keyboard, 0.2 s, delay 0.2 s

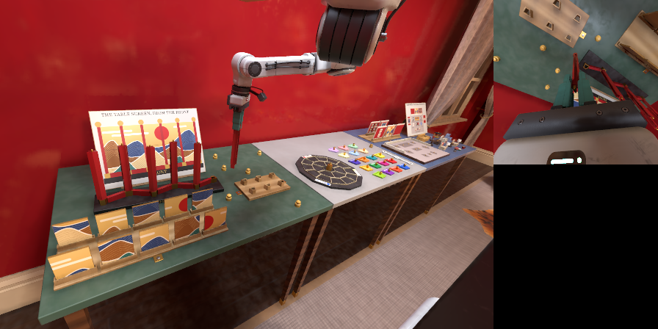R 0 296 858, 0 100 0, -30 0 -95, 15. Base. Camera 570, 6 47 88, 99 -13 0

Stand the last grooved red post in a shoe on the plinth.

> a27 f5 s4 q16 x14
